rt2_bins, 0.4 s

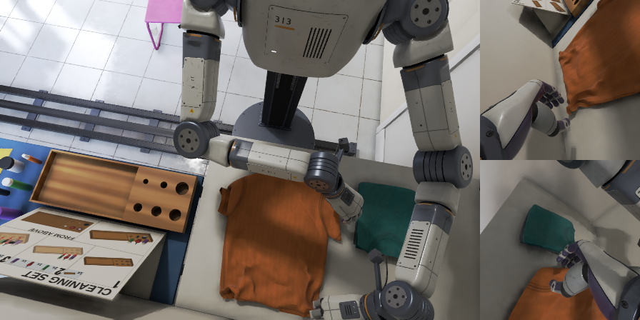R 425 202 82, 0 0 -100, 34 94 0, 40, tips 15 19 124, 21 75 125, 4 74 125, -12 75 122, -28 77 109. L 706 200 84, 26 6 -96, -25 97 0, 34, tips 15 -22 124, 21 -71 125, 4 -72 125, -12 -73 121, -28 -74 109. Base. Camera 600 -39 893, -29 -8 -95, -19 98 -2

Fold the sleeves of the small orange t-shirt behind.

0 130 132 122 130 128 141 169 128 132 128 128 125 128 128 124 128 128 124 128 128 125 128 130 123 122 127 133 124 178 128 122 127 128 131 127 128 130 128 128 131 128 128 131 128 128 128 128
